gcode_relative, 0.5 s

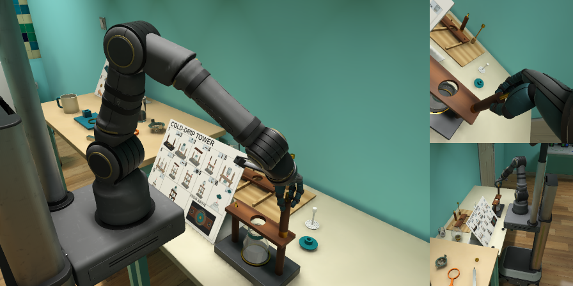R 327 -298 258, 0 0 -100, 100 -1 0, 15, tips 12 24 104, 18 53 104, 3 51 104. Base. Camera -191 -627 708, 60 67 -44, 74 -67 -1

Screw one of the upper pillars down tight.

G91 G1 X-0.2 Y0.6 Z-1.0 A0.5 B0.3 C-31.6 S0.0
M100 (thumb) 0.3 -2.4 0.2
M100 (index) -0.5 1.0 1.1
